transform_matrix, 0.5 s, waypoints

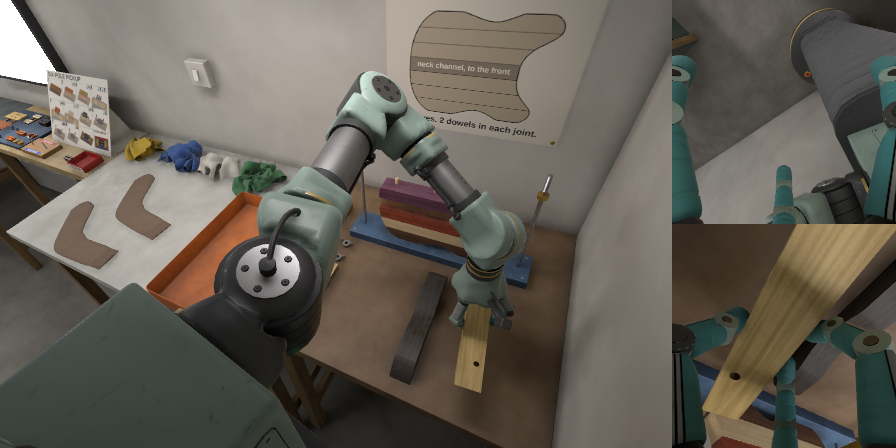R -82 -552 97, 0 0 -100, 96 27 0, 45, tips 0 -40 147, 19 15 145, -22 15 144. L 340 176 532, 0 0 -100, 0 -100 0, 142, tips 0 82 147, 71 -41 147, -71 -41 147. Base. Camera -165 -105 787, 49 -52 -70, -80 -59 -11
right matrix: -0.275 0.961 -0.003 -0.082 0.961 0.275 0.002 -0.552 0.003 -0.002 -1.000 0.097; gripper: 0.045; thumb: 0.000 -0.040 0.147; index: 0.019 0.015 0.145; middle: -0.022 0.015 0.144
left matrix: 1.000 0.000 -0.002 0.340 0.000 -1.000 0.001 0.176 -0.002 -0.001 -1.000 0.532; gripper: 0.142; thumb: 0.000 0.082 0.147; index: 0.071 -0.041 0.147; middle: -0.071 -0.041 0.147
base: 0.000 0.000 0.000

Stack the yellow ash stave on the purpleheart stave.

right matrix: -0.634 0.773 0.001 -0.011 0.773 0.634 -0.001 -0.561 -0.001 0.000 -1.000 0.172; gripper: 0.030; thumb: 0.000 -0.024 0.143; index: 0.017 0.000 0.141; middle: -0.022 0.005 0.143
left matrix: 1.000 0.000 -0.001 0.340 0.000 -1.000 0.000 0.176 -0.001 0.000 -1.000 0.532
